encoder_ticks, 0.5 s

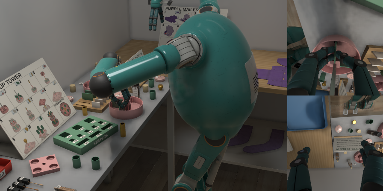R joints 91 100 -52 123 116 -101 -40, 335 -332 310, 0 -1 -100, 0 100 -1, 126, tips 0 -75 146, 12 74 147, -12 74 147. L joints 66 64 -61 126 -97 79 75, 342 145 64, -7 -19 -98, 100 -1 -7, 0, tips 0 8 144, 12 -7 146, -12 -7 146. Torso joints 468. Base. Camera -414 1702 914, 35 -84 -42, -93 -37 -4
3081,3187,1455,3446,3370,897,1587,126,0,-75,146,12,74,147,-12,74,147,2801,2771,1352,3487,941,2949,2899,0,0,8,144,12,-7,146,-12,-7,146,468,0,0,2048

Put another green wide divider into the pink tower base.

3084,3158,1453,3442,3361,895,1610,124,0,-68,146,12,67,147,-12,67,147,2798,2770,1350,3483,937,2946,2896,0,0,-5,138,12,4,141,-12,4,141,468,0,0,2048
